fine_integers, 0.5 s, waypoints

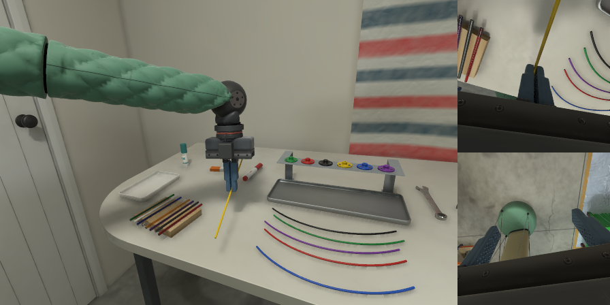R 534 -357 1243, 0 0 -100, 0 -100 0, 110. L 953 25 891, -15 -3 -99, 5 -100 2, 3. Camera 434 -150 1165, 90 31 -32, 30 -95 -7
53374,-35710,124308,-31399,-8,16,11000,95328,2543,89053,31081,786,-2364,281

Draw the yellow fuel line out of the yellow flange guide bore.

53322,-35743,124327,-31407,-7,4,11000,94855,2982,82211,30898,1140,-4841,0
